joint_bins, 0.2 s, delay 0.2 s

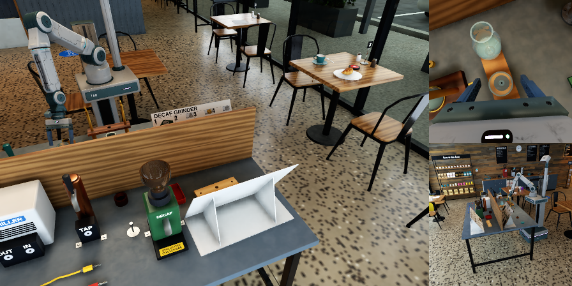R joints 51 45 17 120 10 -12 150, 497 -298 122, 45 -19 -87, -39 -92 0, 89. Torso joints 606. Base. Camera 1895 -177 949, -71 39 -58, 48 87 -1

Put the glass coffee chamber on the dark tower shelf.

128 136 128 125 127 123 126 206 128 128 128 128
